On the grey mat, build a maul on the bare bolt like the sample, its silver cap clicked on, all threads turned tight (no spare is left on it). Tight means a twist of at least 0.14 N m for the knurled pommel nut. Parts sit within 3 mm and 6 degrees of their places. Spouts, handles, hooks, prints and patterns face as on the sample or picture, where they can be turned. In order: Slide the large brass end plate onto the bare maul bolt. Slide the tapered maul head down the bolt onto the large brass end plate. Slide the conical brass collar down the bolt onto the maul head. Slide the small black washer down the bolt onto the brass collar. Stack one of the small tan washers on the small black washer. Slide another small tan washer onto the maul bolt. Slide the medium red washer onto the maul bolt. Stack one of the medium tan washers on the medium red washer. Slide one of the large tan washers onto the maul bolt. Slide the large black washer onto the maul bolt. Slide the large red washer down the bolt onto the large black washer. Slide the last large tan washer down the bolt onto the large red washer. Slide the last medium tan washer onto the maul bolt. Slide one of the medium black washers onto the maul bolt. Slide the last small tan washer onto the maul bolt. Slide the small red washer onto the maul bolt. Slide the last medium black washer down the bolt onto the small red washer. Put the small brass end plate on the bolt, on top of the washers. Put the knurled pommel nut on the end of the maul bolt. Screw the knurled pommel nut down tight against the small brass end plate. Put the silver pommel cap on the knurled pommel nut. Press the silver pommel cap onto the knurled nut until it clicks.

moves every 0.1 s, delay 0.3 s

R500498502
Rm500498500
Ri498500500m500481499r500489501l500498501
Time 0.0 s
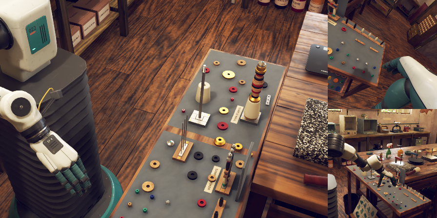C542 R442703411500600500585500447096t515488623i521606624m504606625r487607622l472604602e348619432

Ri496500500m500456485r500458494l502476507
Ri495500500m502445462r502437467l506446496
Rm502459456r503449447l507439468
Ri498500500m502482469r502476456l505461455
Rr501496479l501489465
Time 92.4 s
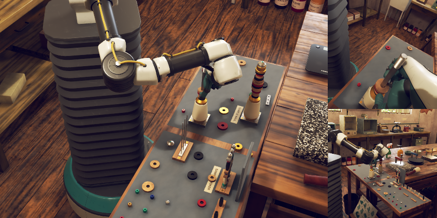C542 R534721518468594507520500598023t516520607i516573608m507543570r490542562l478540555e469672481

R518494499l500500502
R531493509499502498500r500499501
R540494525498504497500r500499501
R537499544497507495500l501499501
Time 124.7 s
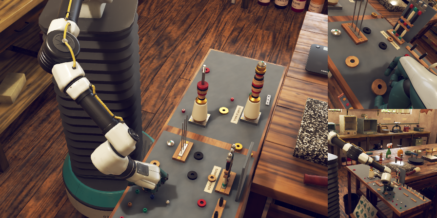C542 R490752441499598517600500507030t516516607i516578607m506543574r490540566l478539559e430656479

R500500502
R500500502i500495500
Rt501503500i501495500
Ri501495500
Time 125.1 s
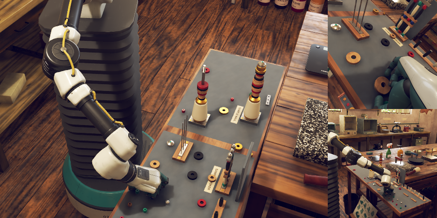C542 R490756441498598517600500507028t516517607i516577607m506543574r490540566l478539559e430662481

Rt501503500i501495500
Rt500499500i500499500
Rt500502500i500498499m500500498r500501498l501501499
R500495502t500503500i500497499m500500497r500500497l501501497
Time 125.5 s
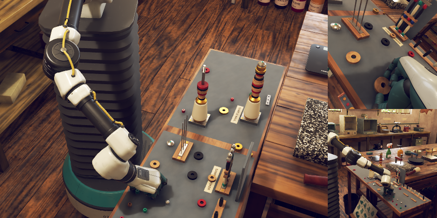C542 R490757441499598517600500507021t517521606i517570607m506543574r490540566l478539559e430663481

R500488502t500504500i501496499m500500497
R502476503500499500500t500504499i501495499m500500497r500500497l500500498
R506464505501497500500m500500497r500500497l500500498
R517455512502493501500t500502499i500497499m500500497r500500497l500500498
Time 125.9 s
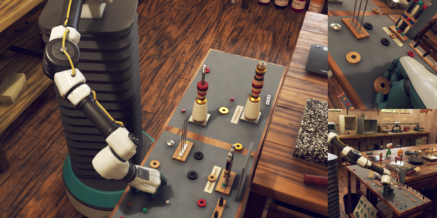C542 R490756441498598517600500507020t517521606i517569607m506544572r490540564l479540558e430662481

R529450521504489502500i500496499m500500497r500501498l500501498
R537449529505485503500
R539450534505484502500i500497499
R538452537504484501500t499501499
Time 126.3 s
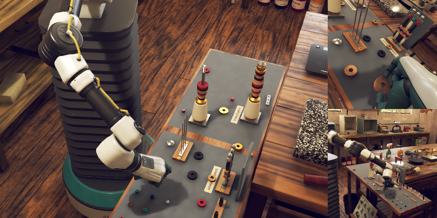C542 R495742443497598519599501514019t517522607i517569608m506544568r490540561l479540555e433647477

R536453540503485501500m500500501
R533456543502486500500l500500501
R531460547501486500500
R529463552500487499500
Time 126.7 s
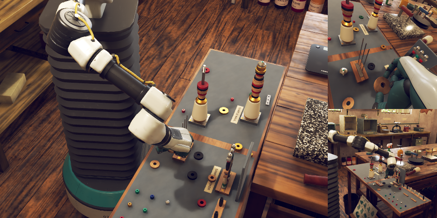C542 R511723456489597523593502536019t517522606i517570608m506544567r490541560l479541554e440636476

R528467556499488499500
R526469558498488498500
R525471559498489497500
R522472558498490497500
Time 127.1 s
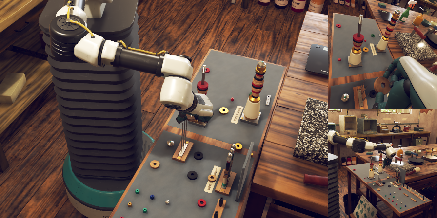C542 R524708475485597521585502553019t517522606i517570608m506544568r490541560l478541555e439641476

R520474557498491496500
R517478549498493496500
R512484536498496497500
R506490521499498499500
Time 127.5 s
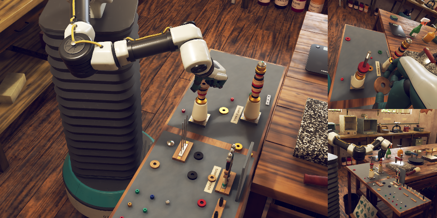C542 R534696499485598516576501565019t517522606i517570608m506544568r490541560l478541555e444657480

R502495510
hold
hold
hold
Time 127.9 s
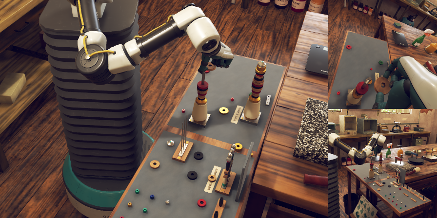C542 R538691511488598512572500569019t517522606i517570608m506544568r490541560l478541555e453669486

hold
hold
R500499501
R500500500
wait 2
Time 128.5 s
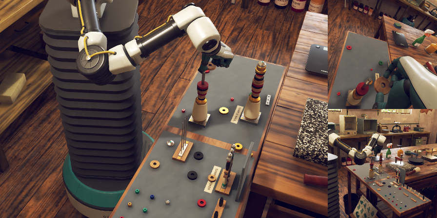C542 R538691511488598513572500569019t517522606i517570608m506544568r490541560l478541555e453670486

hold
R495499510
R491499517
R490500518
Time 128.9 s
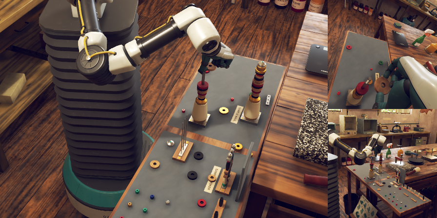C542 R538691511488598513572500569019t517522606i517570608m506544568r490541560l478541555e453670486

R492501514
R495503509
R498505504
R500507502
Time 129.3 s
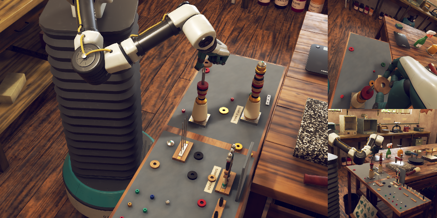C542 R535692516488598513572500569019t517522606i517570608m506544568r490541560l478541555e450668485

R501509502
R501512501501500501500
R500517501503499503500
R500529501507500506500
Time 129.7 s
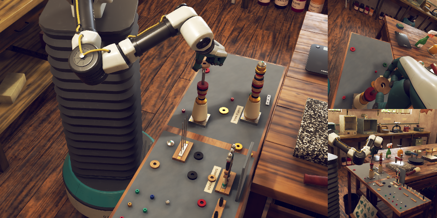C542 R534694518488598513572500569019t517522606i517570608m506544568r490541560l478541555e448668484

R501538501509500509500
R501536501507500507500
R501524501
R499511501t500501500i500499500
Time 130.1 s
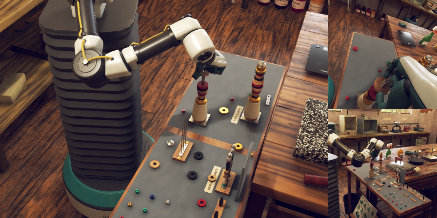C542 R534704518482596519572500570019t517522606i517570608m506544568r490541560l478541555e449674487

R499501501t500499500i500501500
Rt500496500i500503500
Rt498495500i500504500
Rt499496500
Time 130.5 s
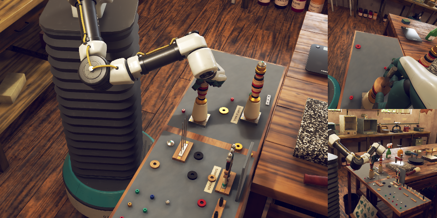C542 R534714518477595524572500570020t517522607i517570608m506544568r490541560l478541555e451683493

Rt500499500i500503500m500500503r500500502l500500502
Rm500500505l501498503
R504497498m500500505
R511495491r500500502l500499503
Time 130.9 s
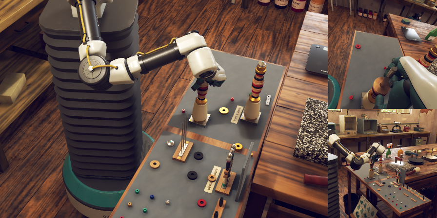C542 R534713518478595523572500570027t516517607i517574608m506544568r490541560l478541555e451682493

R511492478t500501500i500499500m500500502l500500502
R503491463502498501500r500500502
R487492452503497501500r500500502
R470495450504497501500
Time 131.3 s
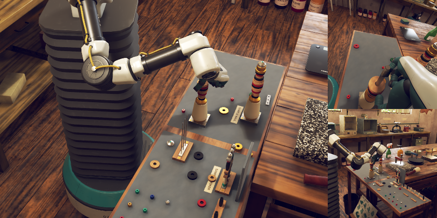C542 R537712515478595523572500570027t516518607i517576608m506543573r490541563l479539559e454683494

R458498452504498501500r500500502
R453501455504498501500r500499501
R453505458504499501500
R453509459
